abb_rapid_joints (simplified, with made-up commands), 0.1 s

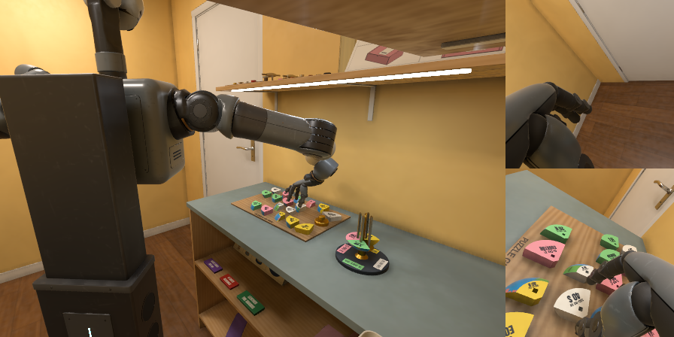R joints -7 78 -11 85 118 -47 -56, 456 -513 70, -1 13 -99, 84 53 6, 75, tips 17 36 124, 29 102 125, 6 153 101, -18 103 121. L joints -31 75 55 131 84 -82 23, 416 443 408, 0 -1 -100, -100 -1 0, 96, tips 17 13 122, 29 -106 123, 6 -107 125, -18 -107 121. Torso joints 751. Base. Camera -580 -383 495, 97 6 -25, 6 -100 -1
T_ROB_R: MoveAbsJ [-7.1,77.6,-10.9,85.1,117.6,-47.4,-55.9], v10, fine, tool0;
T_ROB_R: g_MoveTo 75.0;
T_ROB_R: Set_thumb [16.6,35.8,124.0];
T_ROB_R: Set_index [28.6,101.8,124.6];
T_ROB_R: Set_middle [5.6,152.9,101.2];
T_ROB_R: Set_ring [-17.6,102.7,121.0];
T_ROB_L: MoveAbsJ [-30.7,74.6,55.1,131.5,84.1,-82.2,22.9], v10, fine, tool0;
T_ROB_L: g_MoveTo 96.0;
T_ROB_L: Set_thumb [16.9,12.7,122.0];
T_ROB_L: Set_index [29.1,-106.0,123.5];
T_ROB_L: Set_middle [5.6,-106.9,124.6];
T_ROB_L: Set_ring [-18.0,-107.0,121.0];
Set_torso [751.3];
Set_base [0.0,0.0,0.0];

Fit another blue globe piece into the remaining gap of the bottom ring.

T_ROB_R: MoveAbsJ [-7.5,77.4,-11.1,85.8,117.2,-46.6,-55.7], v30, fine, tool0;
T_ROB_R: Set_thumb [16.7,35.9,124.0];
T_ROB_R: Set_index [28.6,102.5,124.3];
T_ROB_R: Set_ring [-17.3,102.5,121.0];
